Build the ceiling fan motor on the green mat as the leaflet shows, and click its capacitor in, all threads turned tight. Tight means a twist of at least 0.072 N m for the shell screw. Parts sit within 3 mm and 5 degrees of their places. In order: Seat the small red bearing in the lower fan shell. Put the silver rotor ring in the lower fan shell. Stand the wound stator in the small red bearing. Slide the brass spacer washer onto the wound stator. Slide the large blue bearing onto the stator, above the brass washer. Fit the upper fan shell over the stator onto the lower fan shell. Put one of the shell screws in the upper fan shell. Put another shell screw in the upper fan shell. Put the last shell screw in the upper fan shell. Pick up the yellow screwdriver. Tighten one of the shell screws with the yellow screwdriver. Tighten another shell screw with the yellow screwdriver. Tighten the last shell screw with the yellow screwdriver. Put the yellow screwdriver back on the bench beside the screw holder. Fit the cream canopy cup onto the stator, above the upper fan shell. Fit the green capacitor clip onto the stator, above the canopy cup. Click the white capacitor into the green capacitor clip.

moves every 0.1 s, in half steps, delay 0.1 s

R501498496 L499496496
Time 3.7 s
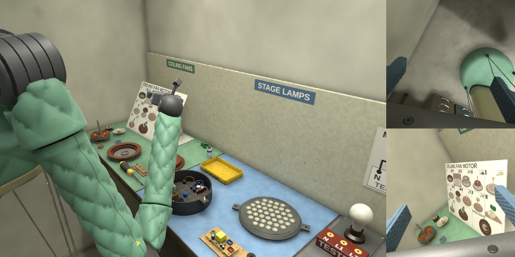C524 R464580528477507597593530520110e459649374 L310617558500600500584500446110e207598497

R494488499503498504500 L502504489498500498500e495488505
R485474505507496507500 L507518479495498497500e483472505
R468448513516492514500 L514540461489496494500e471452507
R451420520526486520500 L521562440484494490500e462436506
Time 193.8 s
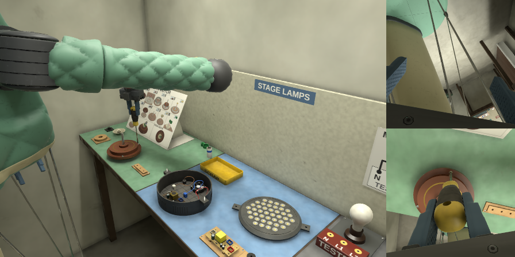C524 R423616565501600502586500449031e515550480 L313669509549574454586450510110e198612446

R500502498498616502500e492532499
R500502498500616502500
R500502498500618502500
R500502498500616502500
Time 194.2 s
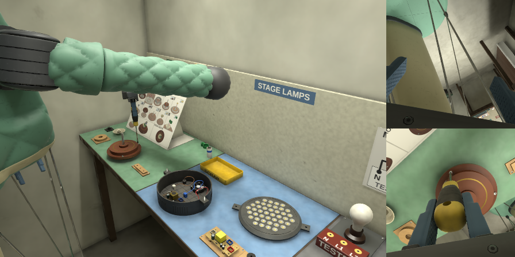C524 R423616565502600500520500402031e514556479 L313669510549574454586450510110e198612446

R500502498502618500500e491534497
R500502498502616500500
R502502498502616502500
R502502498502618500500
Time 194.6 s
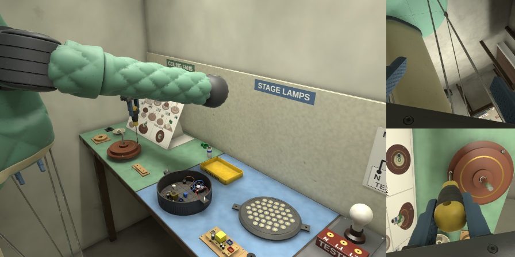C524 R422616565502600498440499420031e512563478 L313669509549574454586450510110e198612446

R502502498502618500500e489536494
R502502498502614500500
R502502498502616500500
R502502498502618498500
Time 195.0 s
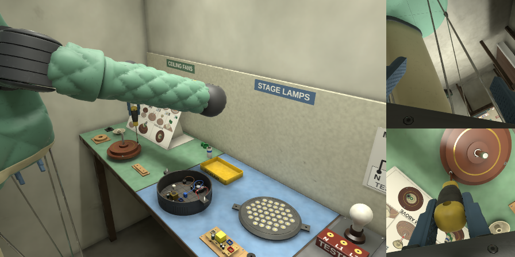C524 R423616565499600498400499492031e511570476 L313669509549574454586450510110e198612446

R502502498502614498500e487538492
R504502497502618498500
R504502497502618498500
R504502497502618498500
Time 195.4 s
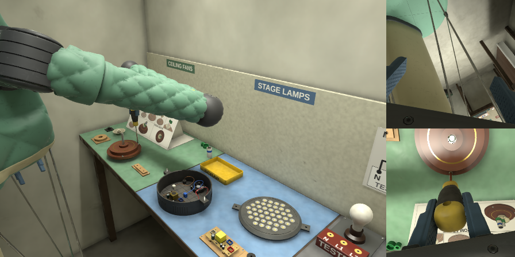C524 R422616565498600498427500568031e508579474 L313669509549574454586450510110e198612446

R504502497500618498500e479542493
R502502498500610498500
R502490498500576498500e494506503
R501478496500526498500e514466512
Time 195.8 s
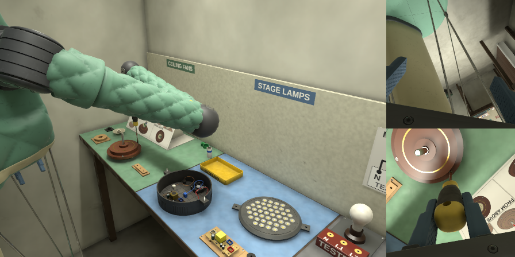C524 R422616565498600500498500600031e504588471 L313669509549574454586450510110e198612446

R501476496500464500500e523446517
R500482498500416500500e519452515
R502488498500390500500e514456514
R502488498500386500500e514456512
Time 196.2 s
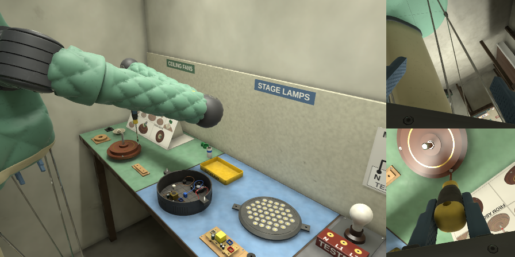C524 R423613565499600499464500593031e508579474 L313669510549574454586450510110e198612446

R501490496500386500500e512460512
R499490496500386500500e510462513
R500492498500388500500e508464513
R500492498500386500500e508462513
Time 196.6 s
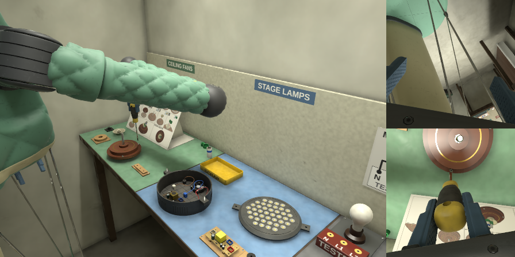C524 R423612565500600499407500536031e510570476 L313669509549574454586450510110e198612446

R499492496500384500500
R502492498500384500500
R502496498500382500500
R501498496500386500500
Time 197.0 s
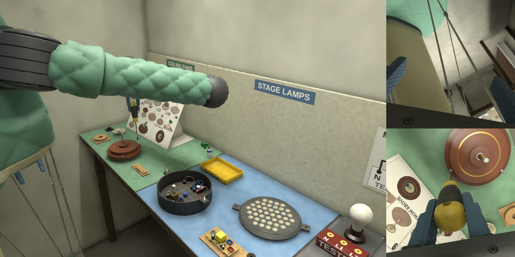C524 R423611565501600499411500454031e512563478 L313669510549574454586450510110e198612446

R499498496500386500500e506468509
R500496498500386500500
R500494498500384500500
R501496496500384500500
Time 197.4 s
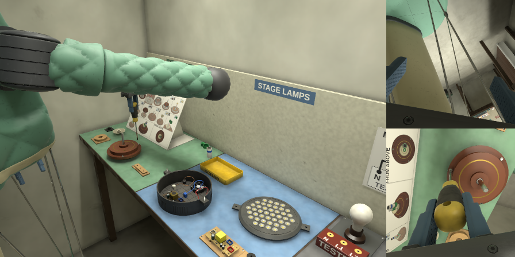C524 R423611565502600499475500403031e514556479 L313669509549574454586450510110e198612446

R501498496500386500500e507472503
R501496496500384500500
R502494498500382500500
R502496498500386500500
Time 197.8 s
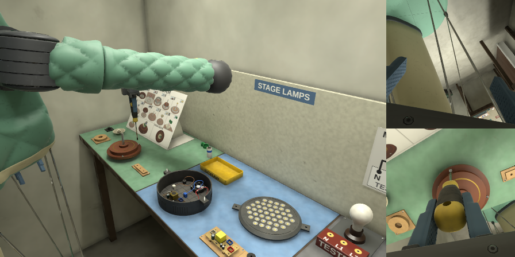C524 R423611565502600500555500416031e515550480 L313669509549574454586450510110e198612446

R502498498500384502500e503474504
R501498496500386502500
R501496496502390500500
R499498496502422500500
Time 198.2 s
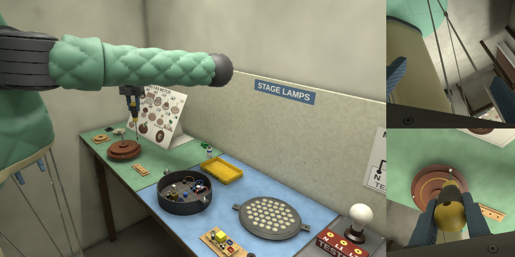C524 R423611565500600501599500485031e516545480 L313669510549574454586450510110e198612446

R500496498500468500500
hold
hold
R501500496
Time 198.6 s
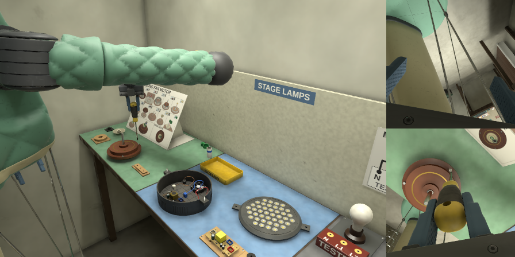C524 R423611565500600501600500510031e516544480 L313669510549574454586450510110e198612446

R499506496
R499514496
R499520496
R501520496
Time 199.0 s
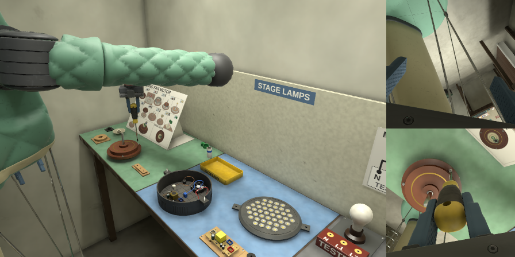C524 R423613565500600502600500509031e516545480 L313669509549574454586450510110e198612446

R501518496500508500500
R502510498500546500500
R499502496498588500500e494520503
R499502496498610500500
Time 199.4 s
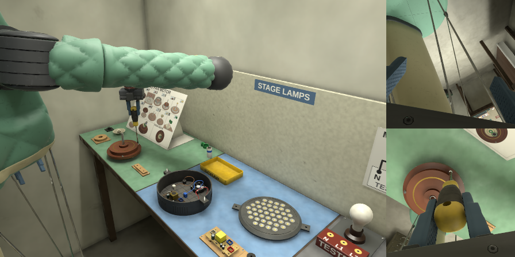C524 R422616565500600502599500487031e515548480 L313669509549574454586450510110e198612446

R499502496498614502500
R501502496498616502500
R501502496498618502500e493530497
R500502498500616502500
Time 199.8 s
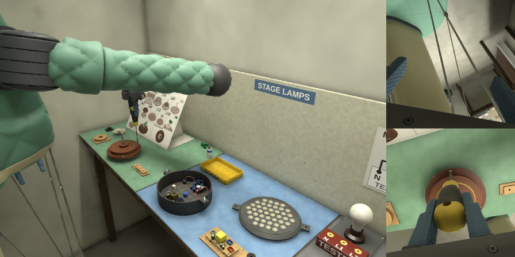C524 R423616565501600501557500418031e515553479 L313669510549574454586450510110e198612446

R500502498500616502500
R500502498500614502500
R500502498500618502500e493534495
R500502498500618502500
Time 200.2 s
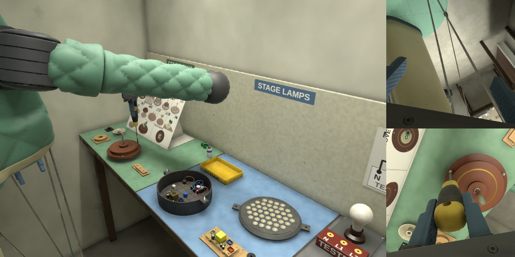C524 R422616565501600500478500402031e513559478 L313669509549574454586450510110e198612446

R502502498500616502500
R502502498502618502500
R502502498502618500500e491538491
R500502498502618500500
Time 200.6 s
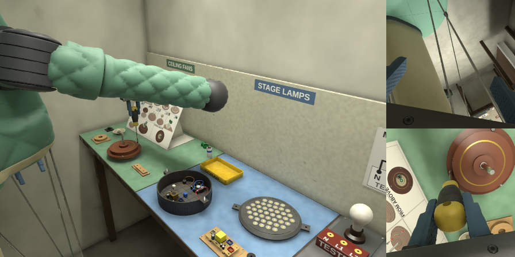C524 R423616565500600499413500451031e512566477 L313669510549574454586450510110e198612446

R502502498502618500500
R502502498502616500500
R502502498502618500500e487538492
R502502498500616500500
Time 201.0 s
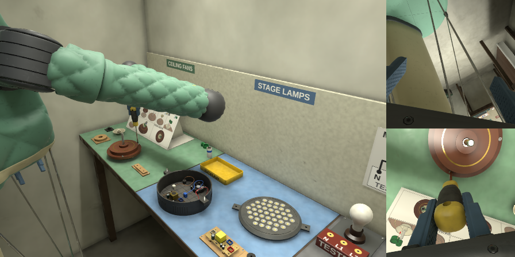C524 R422617565499600499406500533031e509574475 L313669509549574454586450510110e198612446

R504502497500616500500
R502502498500614500500
R501502496500616498500e479544493
R501500496500614498500
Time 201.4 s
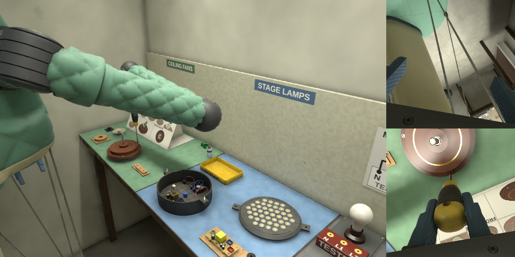C524 R422617565498600500461500592031e506583473 L313669510549574454586450510110e198612446

R503490495500574500500e494506501
R502478498500526500500e512464514
R502474498500464498500e521446519
R500484498500416500500e517454516
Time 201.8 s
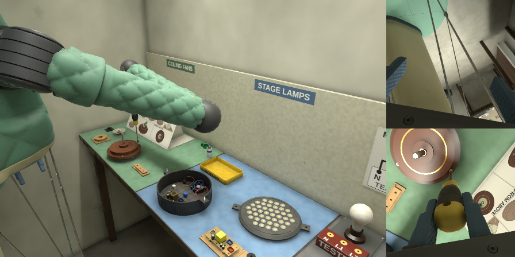C524 R423614565499600500499500600031e506584472 L313669510549574454586450510110e198612446

R499488496500392500500e516456512
R502490498500386500500e514456512
R502490498500384500500e512458512
R502490498500386500500e510462513
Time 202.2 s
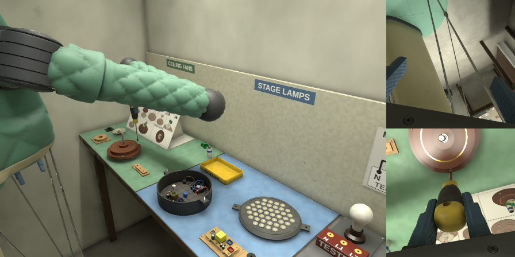C524 R423613565499600500429500570031e510574475 L313669509549574454586450510110e198612446

R499490496500386500500e508464513
R499490496500386500500e508464511
R499492496500386500500e506466511
R500496498500384500500e508468509
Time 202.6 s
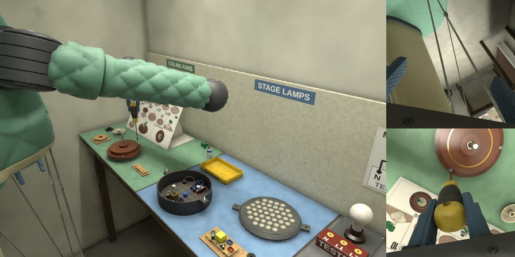C524 R423611565500600499400500494031e512566477 L313669510549574454586450510110e198612446

R500498498500386500500
R502496498500384500500
R501496496500386500500
R501496496502386500500e505468507
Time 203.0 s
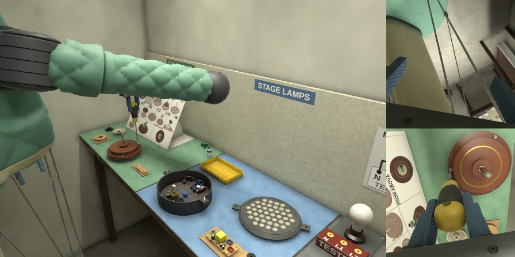C524 R422611565501600499437500422031e513559478 L313669510549574454586450510110e198612446

R501496496502386500500
R502496498500390500500
R499498496500392500500e501490504
R499496496500392500500
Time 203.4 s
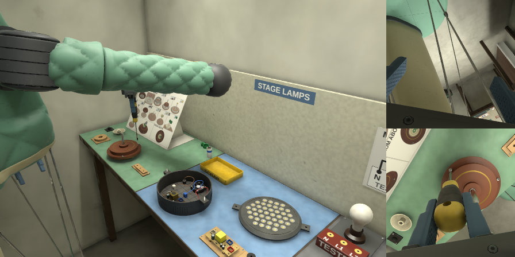C524 R423611565501600500514500401031e515553479 L313669509549574454586450510110e198612446

R501496496500388500500
R502496498500384500500
R502496498500384500500
R502496498502384500500
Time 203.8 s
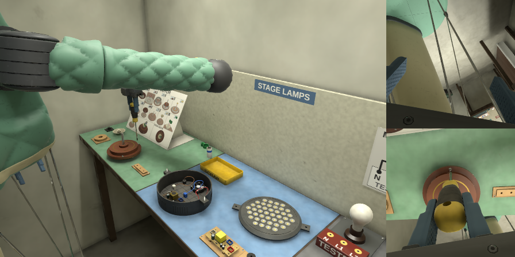C524 R423611565501600501582500442031e515550479 L313669510549574454586450510110e198612446

R501498496500384500500
R501498496500412500500
R500496498500456500500
hold
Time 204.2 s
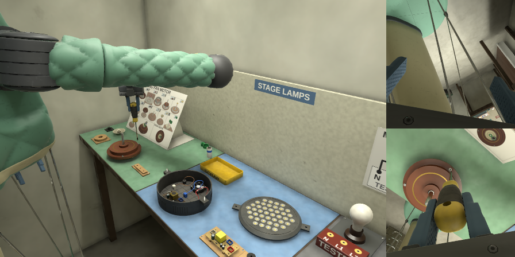C524 R423611565500600501600500508031e516546480 L313669509549574454586450510110e198612446

hold
hold
R501500496500506500500
R501506496500514500500
R501514496502524502500
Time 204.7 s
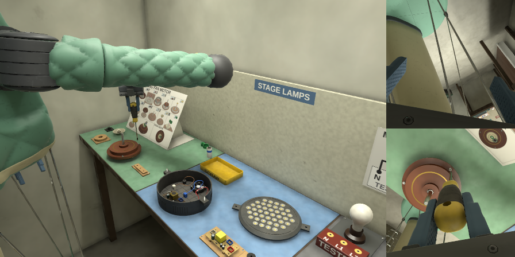C524 R423611565500600501600500508031e516546480 L313669510549574454586450510110e198612446

R500518498502530502500
R500520498500522500500
R500518498500516500500
R502510498500548500500e494514503
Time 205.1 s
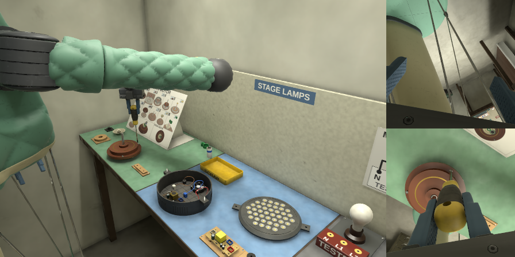C524 R422615565500600501600500491031e515549479 L313669509549574454586450510110e198612446

R501502496500590500500e494520501
R501502496500610500500
R502502498500618500500
R502502498500618500500
